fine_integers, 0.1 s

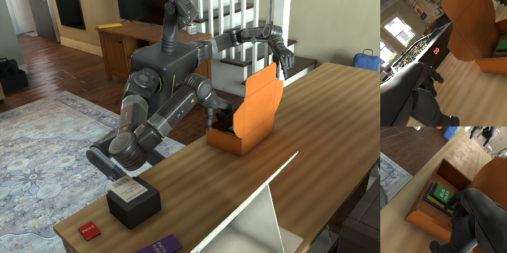R 369 -162 112, 1 1 -100, 23 97 1, 45, tips 15 6 120, 16 88 122, 6 44 73, -10 41 65, -22 40 58. L 488 262 172, 21 -26 -94, -59 74 -34, 49, tips 15 -3 125, 15 -90 125, 6 -44 74, -10 -40 66, -22 -39 59. Base. Camera 860 -1185 728, -45 76 -48, 88 48 -6
36940,-16158,11203,3689,31099,164,4450,1533,613,12003,1552,8761,12163,639,4364,7349,-962,4050,6457,-2170,3993,5812,48811,26241,17203,-9862,28185,-4922,4878,1527,-301,12457,1509,-8975,12535,603,-4383,7380,-982,-4017,6646,-2164,-3926,5931,0,0,0

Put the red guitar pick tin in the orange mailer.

34762,-22728,11097,3834,31166,95,4465,1537,597,11993,1556,8755,12167,640,4354,7434,-965,4048,6541,-2148,3988,5840,48801,26227,17208,-9869,28192,-4897,4870,1524,-314,12459,1512,-8996,12534,603,-4381,7414,-984,-4022,6662,-2118,-3892,5992,-10,18,2
